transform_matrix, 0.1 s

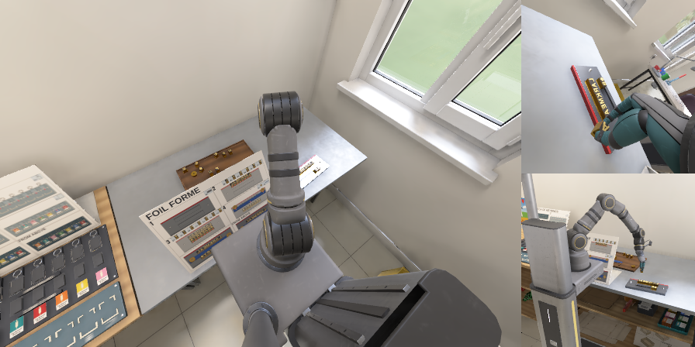R 344 -272 80, 8 5 -100, -86 -50 -9, 5, tips 13 27 105, 13 53 106, 5 37 57. Base. Head -34 58. Camera -3 119 766, 44 -30 -84, -57 -82 0
matrix: 0.503 -0.861 0.079 0.344 -0.864 -0.501 0.046 -0.272 0.000 -0.091 -0.996 0.080; gripper: 0.005; thumb: 0.013 0.027 0.105; index: 0.013 0.053 0.106; middle: 0.005 0.037 0.057
base: 0.000 0.000 0.000
head: -0.601 1.005

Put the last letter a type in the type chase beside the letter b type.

matrix: 0.262 -0.958 0.113 0.281 -0.965 -0.261 0.025 -0.330 0.006 -0.116 -0.993 0.073; gripper: 0.000; thumb: 0.013 0.032 0.103; index: 0.013 0.049 0.104
